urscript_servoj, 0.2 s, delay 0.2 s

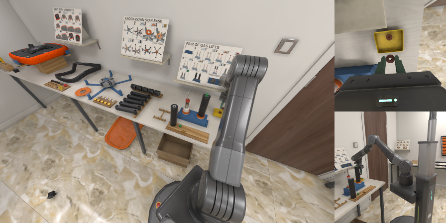R joints -28 59 58 0 63 6, 657 249 111, 0 0 -100, 38 -93 0, 25. Torso joints 451. Base. Camera -113 61 744, 47 51 -72, 73 -68 0
servoj([-0.4944, 1.0334, 1.0100, 0.0044, 1.0968, 0.1048])
rq_move(197)
set_torso([0.451])
set_base([0.000, 0.000, 0.0000])

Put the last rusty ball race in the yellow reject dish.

servoj([-0.4947, 1.0610, 1.0208, 0.0046, 1.0564, 0.1049])
rq_move(211)
